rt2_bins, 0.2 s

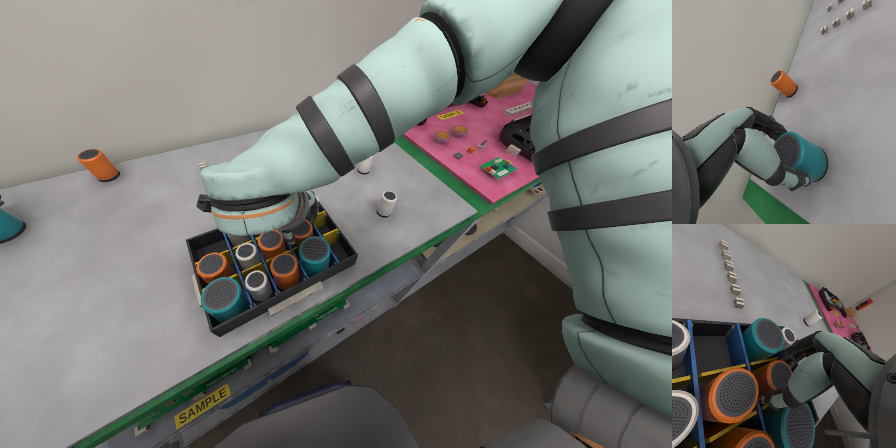R 464 -56 73, -3 -1 -100, 77 -64 -2, 41, tips 13 10 105, 18 63 105, 3 64 105. L 623 474 71, 0 1 -100, -91 42 0, 52, tips 12 -4 105, 17 -67 106, 4 -69 105. Base. Head -17 38. Camera 218 -23 413, 56 -23 -79, -28 -96 8

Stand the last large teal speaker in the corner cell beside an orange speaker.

0 129 128 129 128 128 128 97 128 123 128 128 133 128 128 133 128 128 128 130 128 128 128 116 129 121 128 128 128 127 128 130 128 128 128 128 128 128
